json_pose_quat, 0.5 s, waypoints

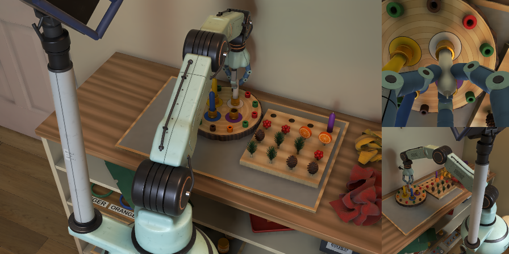R 647 91 135, 1 1 -100, -30 -96 -1, 12, tips 0 -13 145, 13 8 146, -12 7 146. Base. Camera -690 -456 1258, 64 35 -68, 45 -89 -4
{"arm": {"position": [0.647, 0.091, 0.135], "rotation": [0.003, -0.989, 0.149, -0.005], "gripper": 0.012, "thumb": [0.000, -0.013, 0.145], "index": [0.013, 0.008, 0.146], "middle": [-0.012, 0.007, 0.146]}, "base": [0.000, 0.000, 0.000]}

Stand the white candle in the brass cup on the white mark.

{"arm": {"position": [0.647, 0.091, 0.105], "gripper": 0.025, "thumb": [0.000, 0.013, 0.128], "index": [-0.021, -0.012, 0.116], "middle": [0.021, -0.012, 0.117]}}
